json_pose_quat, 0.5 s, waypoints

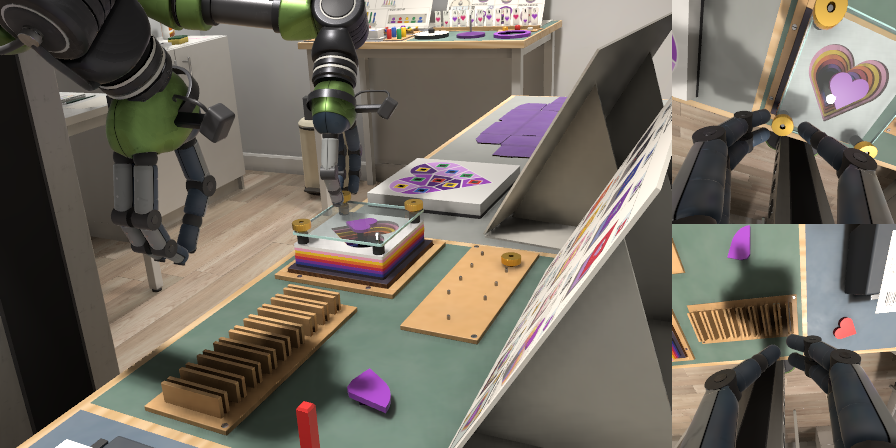R 406 -176 172, 0 0 -100, -1 -100 0, 7, tips 0 -13 145, 12 11 146, -12 11 146. L 343 228 82, -1 2 -100, 25 -97 -2, 30, tips 0 24 145, 12 -23 147, -12 -23 147. Base. Camera 850 -637 414, -48 80 -36, 87 49 -8
{"right": {"position": [0.406, -0.176, 0.172], "rotation": [0.001, -1.000, 0.004, -0.002], "gripper": 0.007, "thumb": [0.000, -0.013, 0.145], "index": [0.012, 0.011, 0.146], "middle": [-0.012, 0.011, 0.146]}, "left": {"position": [0.343, 0.228, 0.082], "rotation": [0.012, -0.992, -0.124, 0.005], "gripper": 0.030, "thumb": [0.000, 0.024, 0.145], "index": [0.012, -0.023, 0.147], "middle": [-0.012, -0.023, 0.147]}, "base": [0.000, 0.000, 0.000]}

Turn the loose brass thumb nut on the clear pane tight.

{"right": {"thumb": [0.000, -0.012, 0.145], "index": [0.012, 0.010, 0.146], "middle": [-0.012, 0.010, 0.146]}, "left": {"position": [0.345, 0.230, 0.081], "rotation": [0.024, -0.824, -0.565, 0.028]}}
